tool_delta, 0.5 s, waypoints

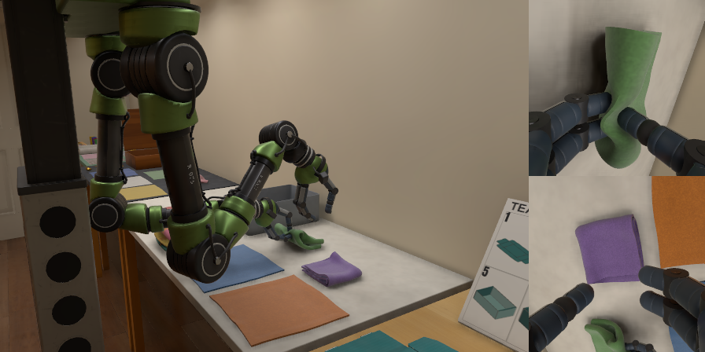R 135 337 1111, 18 98 10, -90 20 -38, 36, tips 0 -28 145, 12 26 147, -12 26 146. L 65 481 1360, 62 71 34, 56 -70 43, 2, tips 0 9 142, 12 -11 144, -12 -10 145. Base. Camera 538, -1 21 98, 100 3 0

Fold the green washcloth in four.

R500500500500500500499t500500500i500500500m500500500 L503466488502500500498t500477487i500520490m500520490 B500500500
